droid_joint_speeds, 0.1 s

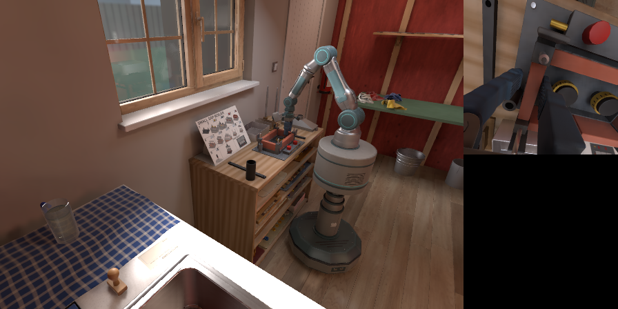R joints -42 29 126 1 25 -7, 350 291 62, 0 1 -100, -75 66 0, 33. Torso joints 170. Base. Camera -1338 847 822, 87 -7 -48, -8 -100 1

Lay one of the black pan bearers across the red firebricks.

[0.01, -0.37, -0.03, -0.01, 0.40, 0.00, 0.63, 0.000, 0.000, 0.000, 0.00]
